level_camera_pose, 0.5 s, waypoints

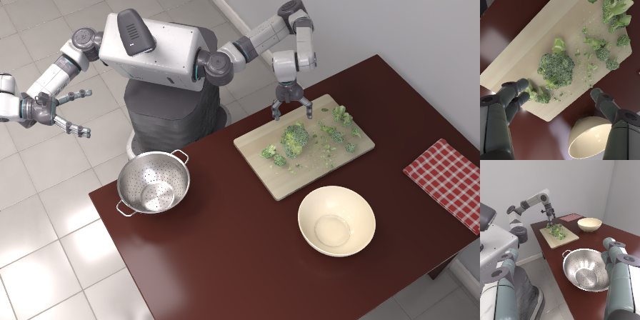R -443 1218 973, 97 22 12, 12 5 -99, 126, tips 0 -75 146, 12 74 147, -12 74 147. L 210 1415 1128, 21 97 -11, 95 -23 -19, 96, tips 0 57 145, 12 -55 146, -12 -56 147. Camera 1587, 1 83 55, 100 -2 0
R389805493597522512512505401126t500500500i500500500m500500500 L552854532521597489595477481096t500500500i500500500m500500500

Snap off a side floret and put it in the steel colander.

L555863534506600497599494512096
